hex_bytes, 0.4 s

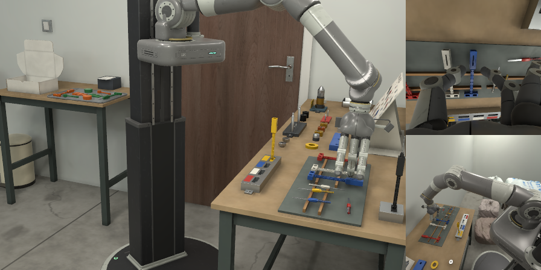R 469 495 1340, -4 100 -8, -37 -9 -92, 32, tips 0 -28 176, 30 122 159, 0 26 178, -30 125 157. Base. Camera 556, 0 28 96, 100 -2 0

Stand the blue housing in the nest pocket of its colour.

8028018D47FE825803CF380081F7F98007EA8168007D57F48007F2804800800800
